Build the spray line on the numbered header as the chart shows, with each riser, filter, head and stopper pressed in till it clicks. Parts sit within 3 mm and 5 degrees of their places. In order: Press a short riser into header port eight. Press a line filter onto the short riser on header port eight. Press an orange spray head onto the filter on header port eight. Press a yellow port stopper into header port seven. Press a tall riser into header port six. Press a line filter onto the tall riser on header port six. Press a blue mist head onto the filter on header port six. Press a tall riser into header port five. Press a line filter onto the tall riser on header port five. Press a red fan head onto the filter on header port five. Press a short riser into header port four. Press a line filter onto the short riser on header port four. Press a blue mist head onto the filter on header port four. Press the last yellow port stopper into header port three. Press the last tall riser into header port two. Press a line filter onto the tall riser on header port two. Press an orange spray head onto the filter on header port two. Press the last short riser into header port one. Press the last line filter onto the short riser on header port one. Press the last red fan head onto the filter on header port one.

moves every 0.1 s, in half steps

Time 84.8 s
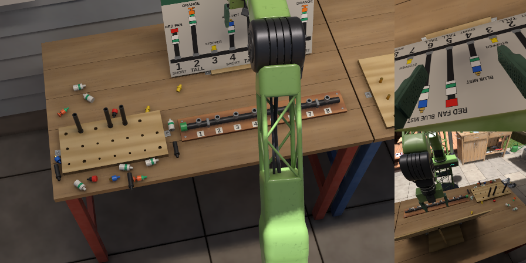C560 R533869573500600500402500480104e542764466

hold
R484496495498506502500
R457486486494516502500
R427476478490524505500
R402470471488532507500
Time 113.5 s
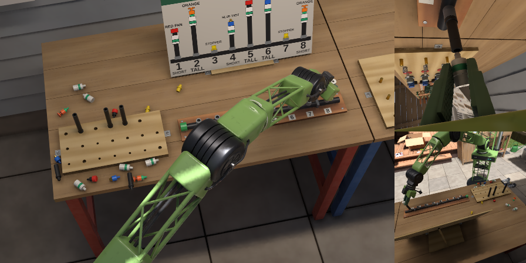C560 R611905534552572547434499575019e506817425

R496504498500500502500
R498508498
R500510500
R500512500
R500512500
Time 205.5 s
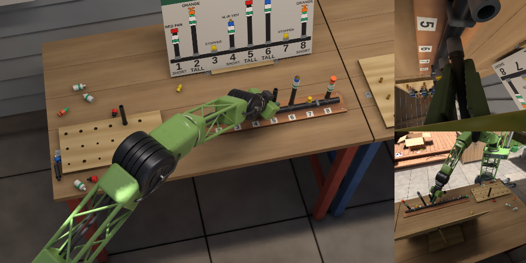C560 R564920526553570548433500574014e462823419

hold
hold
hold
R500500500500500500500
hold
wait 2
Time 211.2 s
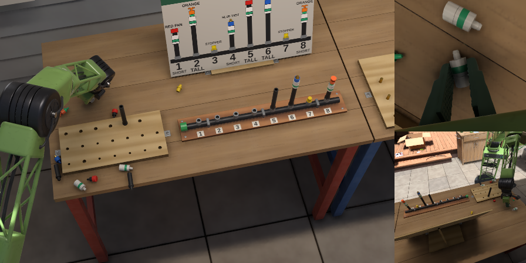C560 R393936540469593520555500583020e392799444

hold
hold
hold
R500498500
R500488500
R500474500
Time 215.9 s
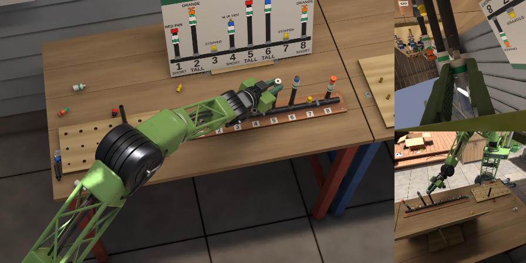C560 R563888525570536562433500575019e455803413

R498502500
R498504498
R498508498
R500510500
R500512500
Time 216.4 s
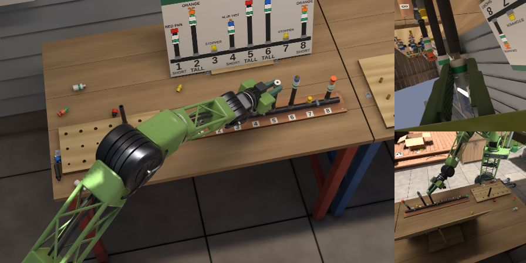C560 R563890525569536562433499575019e455803413

R500512500
R500510500
R500510500
R498512500
R500516500
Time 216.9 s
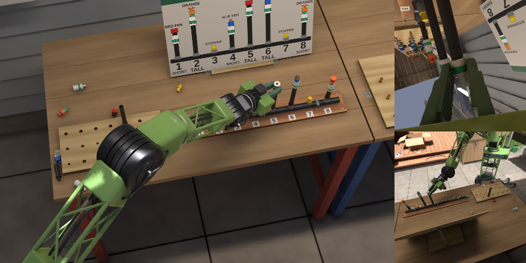C560 R563892525570535563433500575019e456805414

R500522500498500502500
R500526500
R500502502500500500500
R500502500498500502500
R500502500
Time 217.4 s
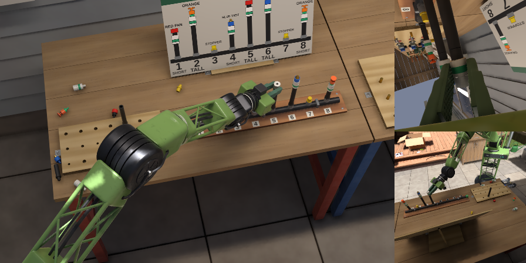C560 R563892525570536562433500575019e456805413

hold
hold
hold
R500502500500500500517
hold
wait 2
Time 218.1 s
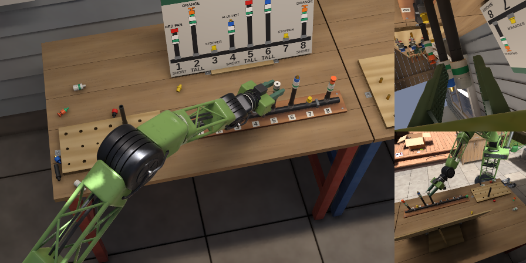C560 R563892525570536562433500575036e456805414

R496498498
R483492487
R469484474500500502500
R456482464498500504500
R448488461498500508500
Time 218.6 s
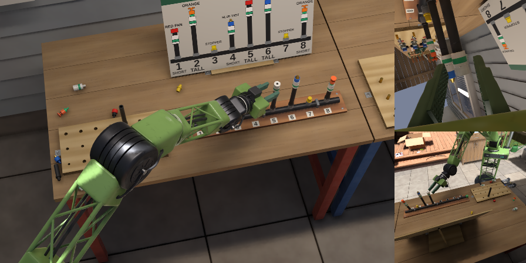C560 R557889520569537562433499575036e452797411

R428502456497502518500
R407512449493502528500
R393522447492504536500
R387530446490504541500
R383538450488504543500
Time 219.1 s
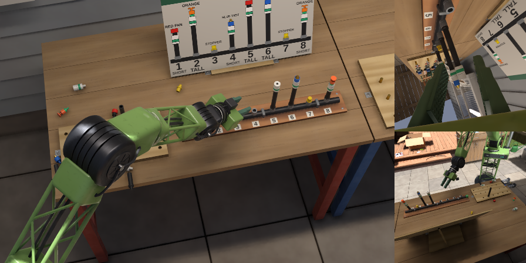C560 R531893506558557558437486577036e441778404

R381538450486506545500
R379540452486506547500
R377538452486506547500
R379538450484508547500
R379536450484508545500
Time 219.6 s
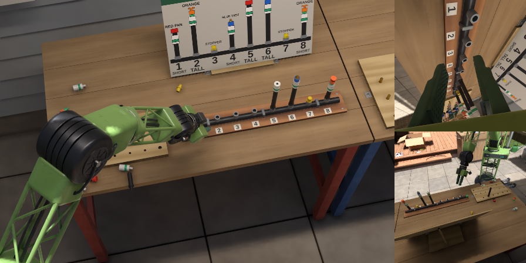C560 R498903493532582547452472583036e430767400

R379536452482510543500
R377534454482510545500
R375534454480510545500
R377532454480510543500
R376530456480510543500
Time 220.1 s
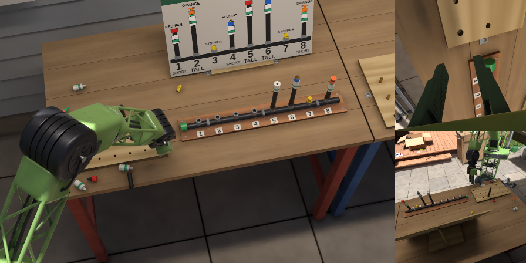C560 R464912480501595530472471592036e423762400

R373528454478510545500
R374526456478510543500
R374526456478510543500
R374524456476512543500
R378524458476512543500
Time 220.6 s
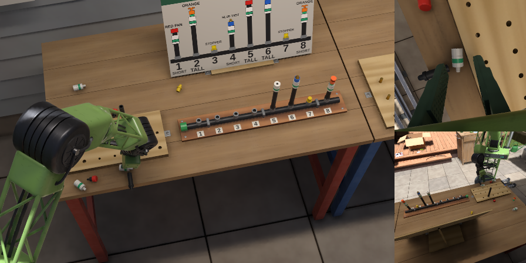C560 R430920467465593513492483598036e419764405

R386520462478510541500
R400516467480508535500
R423512474483506527500
R445508483489504521500
R472506491495502512500
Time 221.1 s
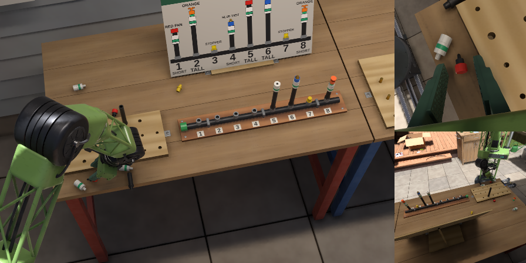C560 R406924459441581502502499600036e417769411

hold
hold
hold
R500518500498500500495
R500536498
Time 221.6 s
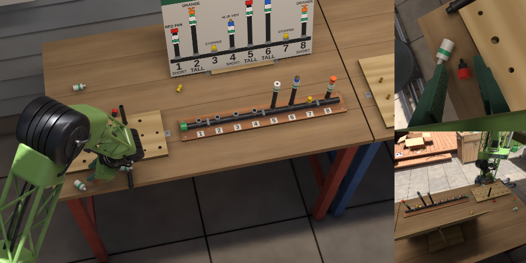C560 R404925458440580501502500600036e418771413

R500544500
R500540500
R500528500
R500518500
hold
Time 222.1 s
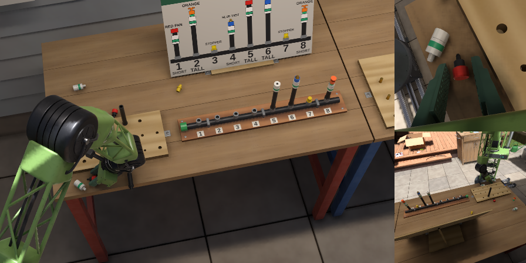C560 R404934458440580501502501600031e420778418

hold
R500498500500500500468
R500500500
hold
hold
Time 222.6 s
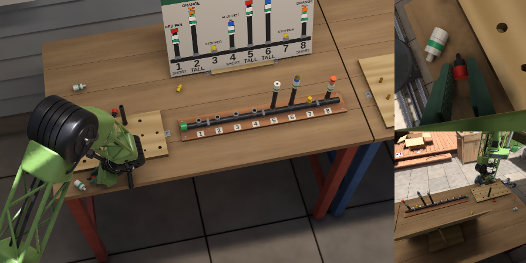C560 R404935458440580501502501600020e420778418

hold
hold
R500498500
R500488500
R500474500
R500452500
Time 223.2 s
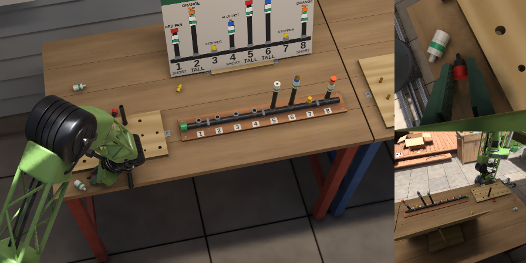C560 R405932458440580501502500600019e420776416

R500440500
R500458500
hold
hold
hold
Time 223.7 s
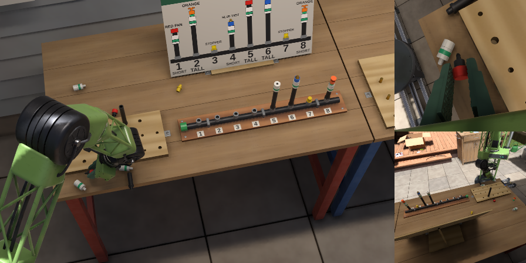C560 R405923458440580501502501600019e417770412

hold
R500500500
R514494505502498498500
R541488516506496492500
R570480528509492486500
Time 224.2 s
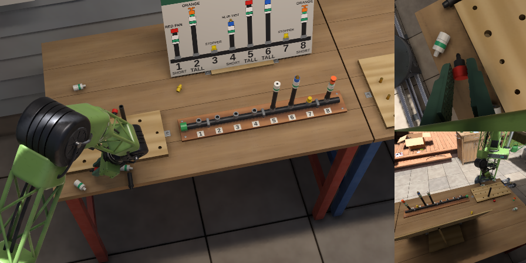C560 R411922461443582502500498600019e418769411

R594472539511488479500
R610470544511488475500
R617468548513488473500
R617466548513486473500
R619466548513486473500
